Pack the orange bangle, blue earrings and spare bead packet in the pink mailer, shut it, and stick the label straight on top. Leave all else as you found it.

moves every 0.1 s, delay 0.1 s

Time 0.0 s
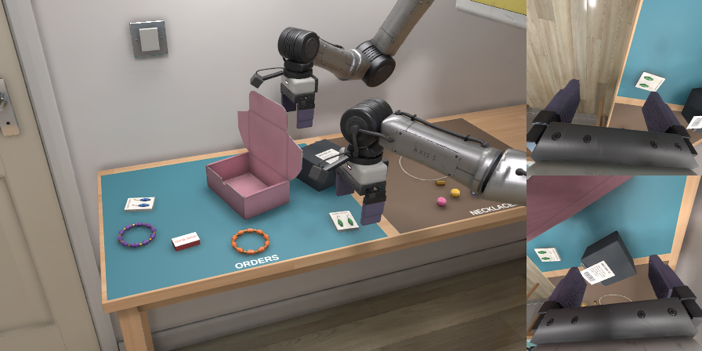C531 R519625520500600500468500595094e574607573 L545637441500600500468500595094e612595394

hold
R500498500 L500498500
R500494500e500494500 L500494500e500494500
R500488500e500487500 L500488500e500487500
R500482500e500481500 L499482500e500481500
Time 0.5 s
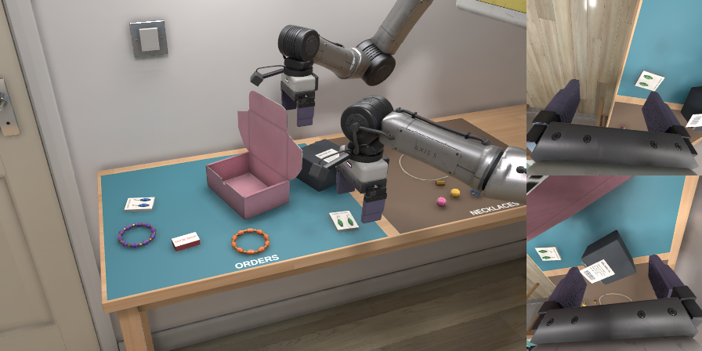C531 R519622520500600500468500595094e574604573 L545634441500600500468500595094e612592394

R500477500e499479500 L500477500e500479500
R500474500e498478499 L500474500e499478500
R500476500e499479499 L500476500e499479499
R500480500e500480500 L500480500e500480500
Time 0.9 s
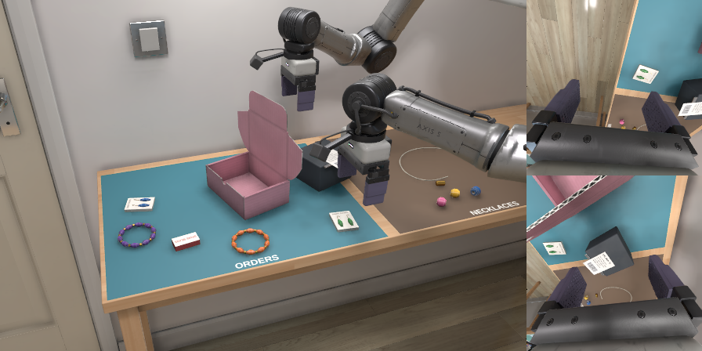C531 R519611520500600500468500595094e574595573 L545624441500600500468500595094e611583394

R500481500e500480500 L501481500e500480500
R500480500e500480500 L500480500e500480500
R500480500e500480500 L500480500e500480500
R500480500e500480500 L500480500e500480500
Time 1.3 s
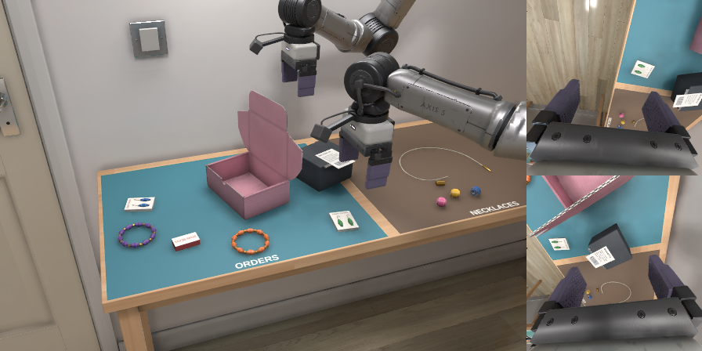C531 R519603520500600500468500595094e573586573 L545615441500600500468500595094e612574394

R500480500e500480500 L500480500e500480500
R500480500e500480500 L500480500e500480500
R500481500e501480500 L500481500e500480501
R500480500e500479500 L500480500e500480500
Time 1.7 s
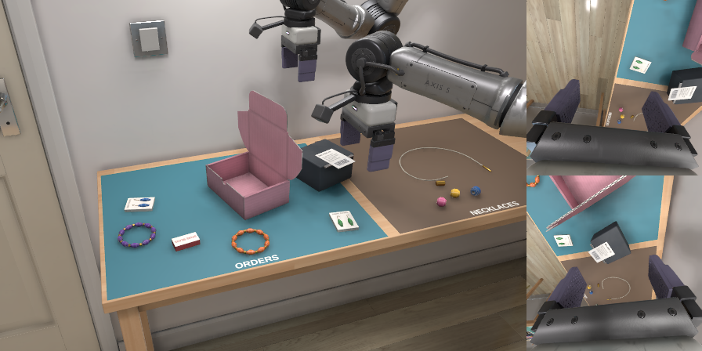C531 R519594520500600500468500595094e574578573 L545606441500600500468500595094e612565394

R500480500e500479500 L500480500e500480500
R500480500e500480500 L500480500e500480500
R500483500e501480500 L500483500e500480501
R500488500e503481501 L500488500e501482501
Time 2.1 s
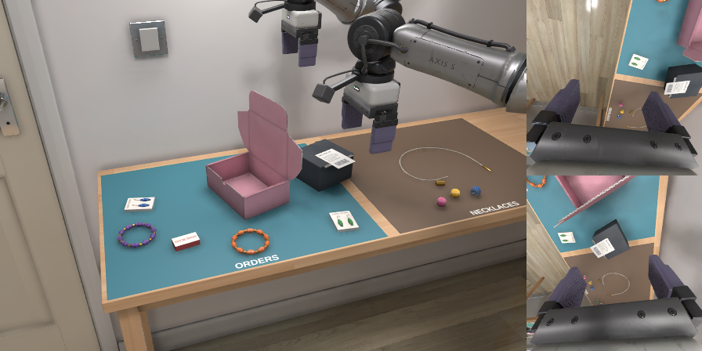C531 R519585520500600500468500595094e574569573 L545598441500600500468500595094e612556394

R500494500 L500494500
hold
hold
hold
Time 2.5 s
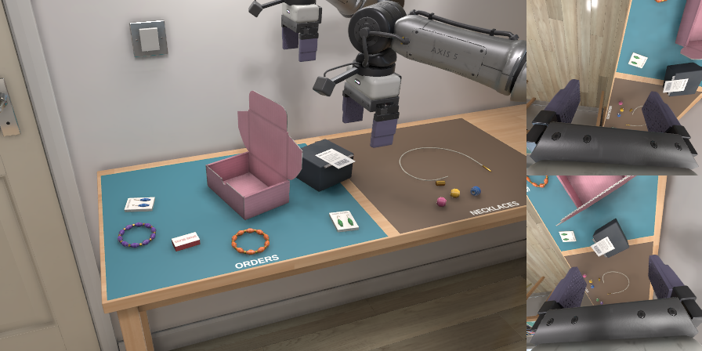C531 R519584520500600500468500595094e574566573 L545596441500600500468500595094e612554394

hold
R505506487500500500460e496498500 L514506501500505500460
R511513472500500500460e492496499 L530513502500511500460
R519519463500503500460e496500491 L543519501500516500460
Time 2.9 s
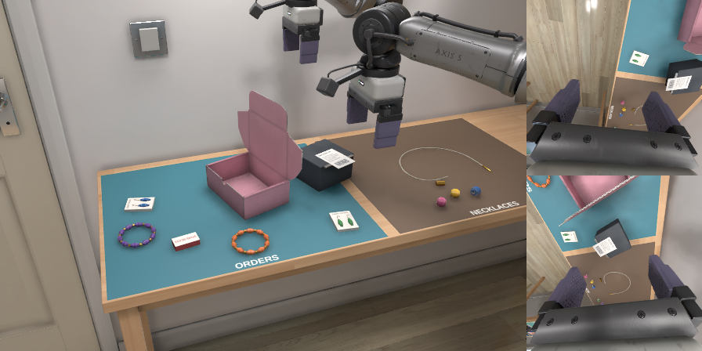C531 R521587514500600500468500595094e572565573 L551599441500600500476500597094e616554392

R525522461500506500500 L548521501500518500500
R533522467500511500460 L551523501500519500460
R539519477499516500460 L552523502500520500464
R538515490499519500460 L551523503500519500500
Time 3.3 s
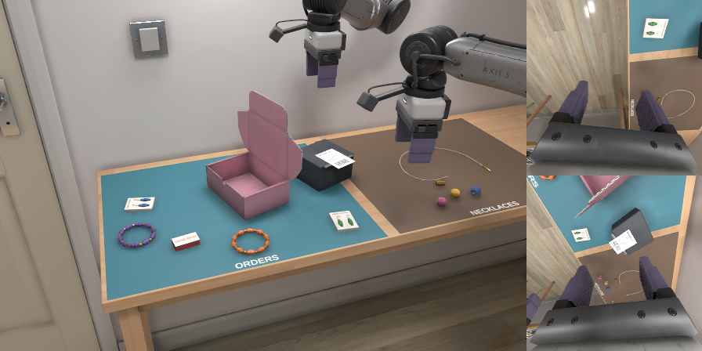C531 R535596501500600500484500599061e581570565 L573609442500600500504500600063e631555385

R536512498500519500460 L551523502500519499500
R534510503500519500500 L551523502500519499500
R533508506500519500500 L551522502500520500500
R533507507500519500500 L551522502500520500500
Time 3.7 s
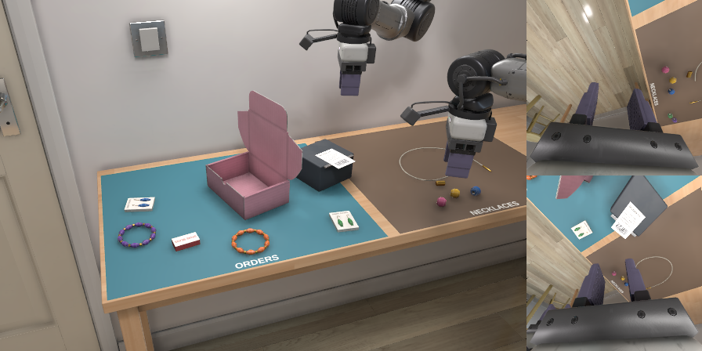C531 R550601501500600500513500599025e597574565 L595619443500600500534500594045e644553381

R533507507500519500500 L551523501500519500500e523493492
R532508508500519500500 L551523502500519500500e521494493
R532508507500519500500 L551523502500519500500e521495496
R533507507500519500500 L551523502500519500500e520497498
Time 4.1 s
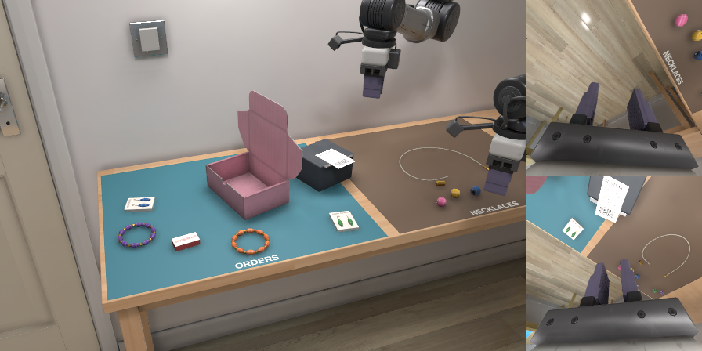C531 R564604505500600500541501591021e615575567 L618629444499600500559501580045e654551378

R532507507501519500500e544496498 L550522501500519499500
R527506506500516500500 L542518502500516499500
R520505504500512500500 L531513501500511500500
R510502503500507500500 L516508501501506500500
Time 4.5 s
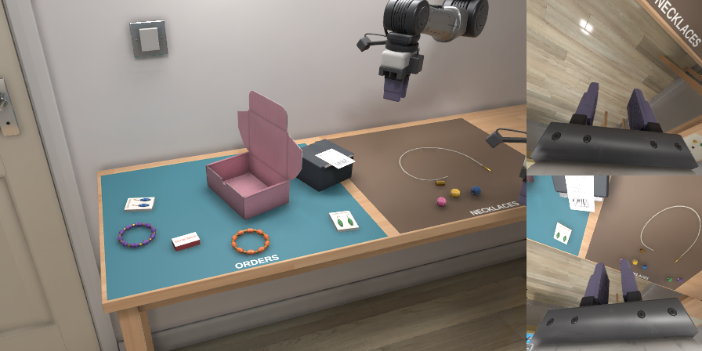C531 R576606507500600500562500578021e631573567 L636637445500600500577500564045e661550379

hold
L499500499500500500500
hold
hold
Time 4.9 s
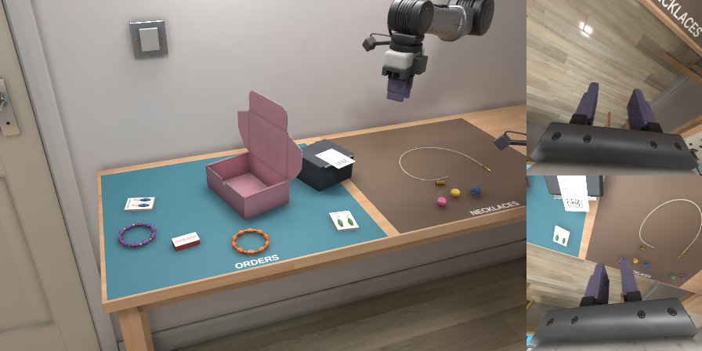C531 R577607507500600500564500577021e632573567 L637638445500600500578500562045e661550378

B501500497
B504500492
B506500485
B509500479
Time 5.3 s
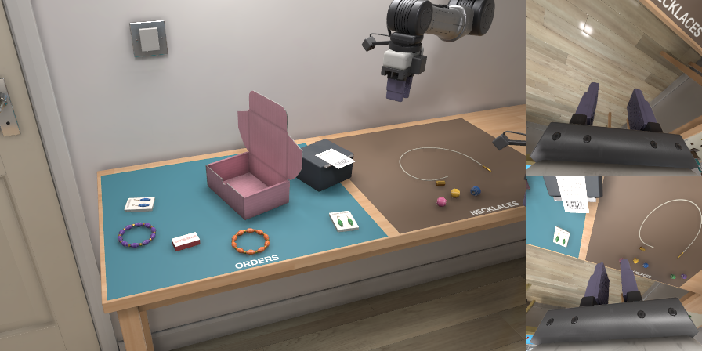C531 R576607508500600500566500576021e632573566 L635638444500600500579500561045e657550378

B512500473
B515501468
B518501462
B521501457
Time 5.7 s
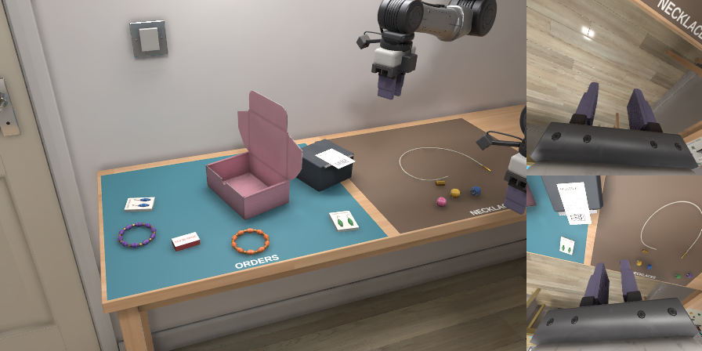C531 R571607512500600500572500569021e633573565 L624638443500600500585500553045e639550374

B524503452
B527505447
B530506442
B533507437
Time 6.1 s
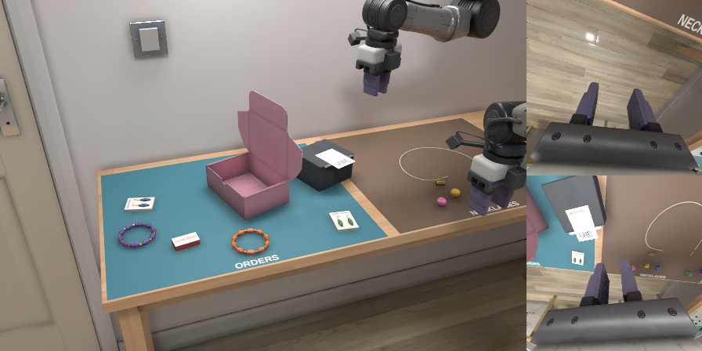C531 R563607518500600500583500556021e632573560 L604638441500600500592500539045e608550371

B536510434
B539514430
B541516427
B542519424
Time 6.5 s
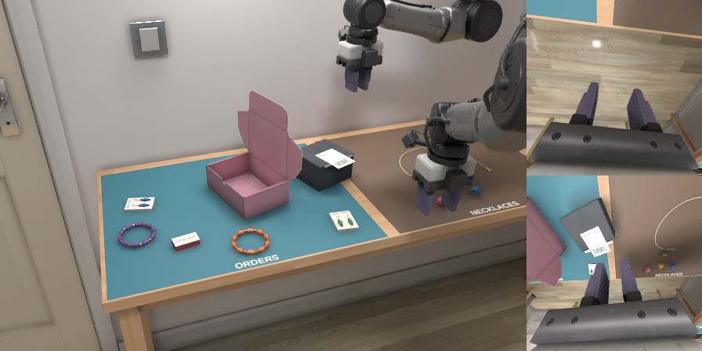C531 R552607525500600500593500538021e629573551 L576638440500600500598500518045e565550371

B543524422
B544527420
B545531418
B543535417
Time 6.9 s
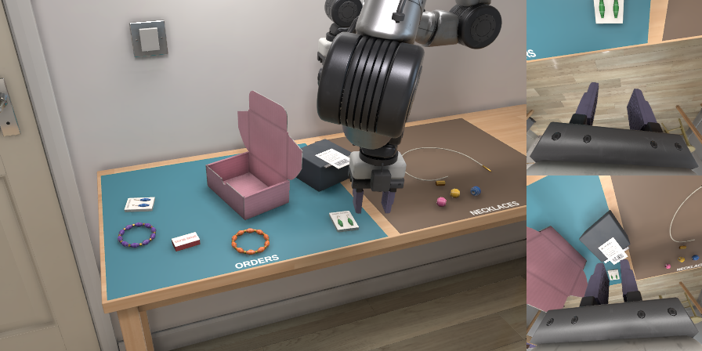C531 R541606529500600500599500514021e622573536 L543638442500600500600500494045e517550377

B542537416
B540540415
B536543415
B533545415
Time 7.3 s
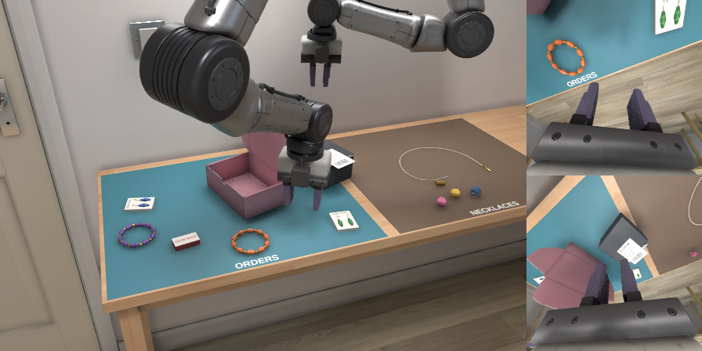C531 R531607530500600500599500488021e611573516 L511638445500600500595500468045e468550390

B529546417
B526546419
B523545420
B518545422
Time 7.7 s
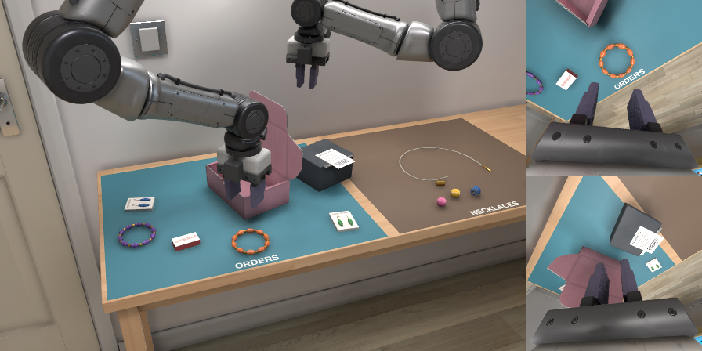C531 R523606529500600500593500464021e597573495 L483638451500600500584500446045e428550408

B514544424
B511541428
B508538431
B505535435
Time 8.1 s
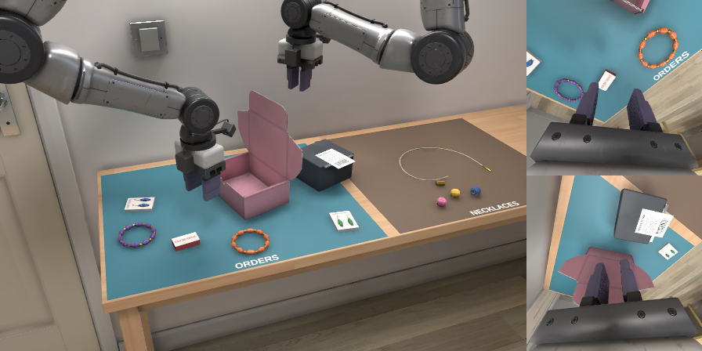C531 R520606525500600500584501446021e587573479 L465638457500600500572500430045e405550422

B503533439
B502530443
B500526448
B499523453
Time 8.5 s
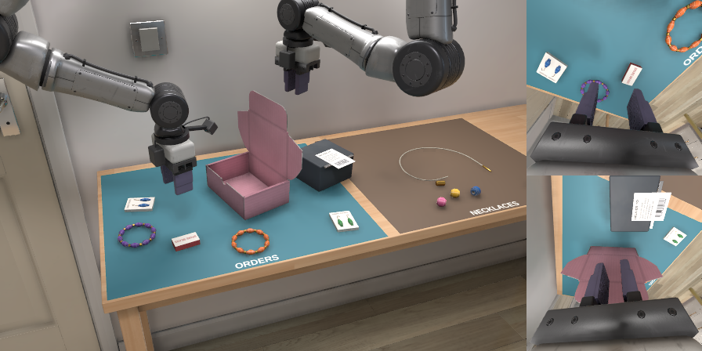C531 R518606519500600500572501430021e573573459 L450638463500600500556500417045e383550444

B499520458
B498516463
B498513469
B498511475
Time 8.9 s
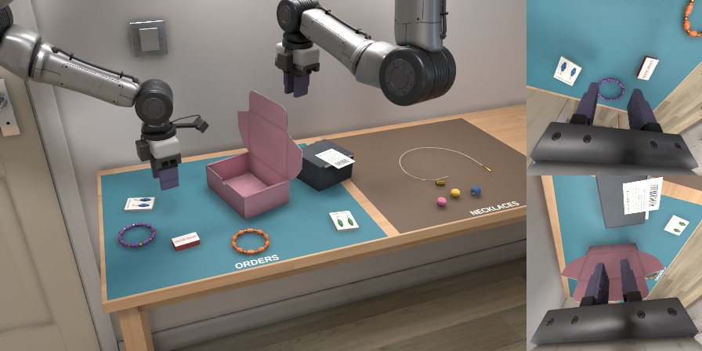C531 R518607514500600500563500423021e565573449 L445638467500600500546500411045e375550457

B498508481
B499505487
B500503493
hold
